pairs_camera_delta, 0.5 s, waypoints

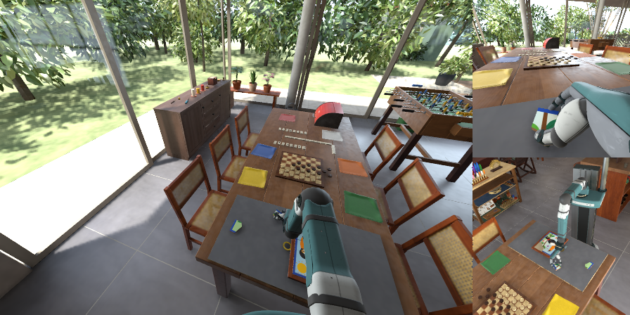R 265 353 1069, -40 28 87, 78 -39 49, 29, tips 16 15 124, 15 75 125, 6 44 72. Base. Camera 1715, 0 -80 -61

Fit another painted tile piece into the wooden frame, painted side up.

position x=-1 y=-3 z=+1 rotation rx=-16.8 ry=-5.3 rz=-30.6 grip=-15 thumb thumb_x=+0 thumb_y=+11 thumb_z=-1 index index_x=+1 index_y=-10 index_z=-1 middle middle_x=+0 middle_y=+0 middle_z=-5 | base forward=+0 left=+0 turn_left=-0.1
